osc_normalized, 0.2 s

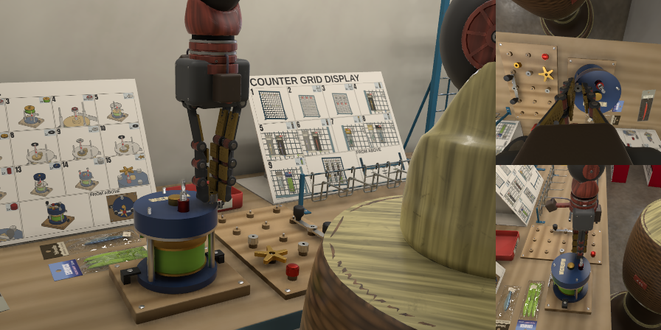R 382 -137 158, 1 0 -100, 55 84 1, 15. Camera 84 472 385, 36 -89 -28, -93 -38 2

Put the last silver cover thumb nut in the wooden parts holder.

[0.002, 0.000, 0.026, 0.000, 0.001, -0.026, 0.86]
